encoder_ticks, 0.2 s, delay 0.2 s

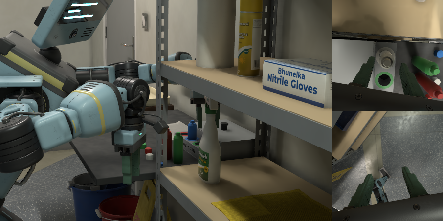R joints 123 94 -74 130 100 -102 62, 342 -428 135, 1 -1 -100, -42 -91 0, 55. L joints 123 6 -72 46 -92 95 131, 666 42 131, -1 -23 -97, -100 0 1, 48. Torso joints 310. Base. Camera 197 -1641 576, 18 96 -22, 98 -19 1
3449,3116,1211,3531,3188,885,2759,55,3448,2111,1233,2570,997,3123,3535,48,310,0,0,2048

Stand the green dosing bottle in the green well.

3449,3116,1211,3531,3188,885,2759,55,3449,2127,1236,2611,1000,3129,3561,48,310,0,0,2048
